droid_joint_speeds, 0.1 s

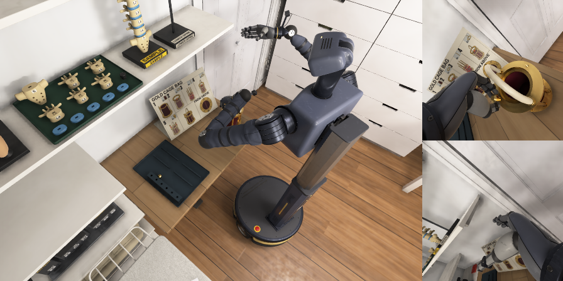R joints 48 43 -25 102 -89 43 -111, 601 -123 1340, 1 100 -4, 100 -1 -9, 96, tips 15 -12 123, 21 106 124, 4 106 125, -13 107 122, -28 104 102. L joints 46 30 -69 117 16 -99 65, 479 100 985, 0 17 -98, -100 1 1, 16, tips 15 -30 124, 23 -61 125, 6 -61 125, -10 -40 66, -21 -39 59. Torso joints 827. Base. Camera -257 742 2058, 47 -33 -82, -57 -82 0

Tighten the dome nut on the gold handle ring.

[0.00, -0.01, 0.00, -0.02, 0.01, 0.00, -0.02, 0.00, 0.000, 0.000, 0.000, 0.000, 0.000, 0.000, 0.000, 0.000, 0.000, 0.000, 0.000, 0.000, 0.000, 0.000, 0.000, 0.11, 0.54, -0.07, 0.14, 0.54, 1.28, -1.26, 0.99, 0.001, -0.013, -0.005, 0.000, 0.000, 0.000, 0.000, 0.000, 0.000, 0.000, 0.000, 0.000, 0.000, 0.000, 0.000, 0.000, 0.000, 0.000, 0.00]
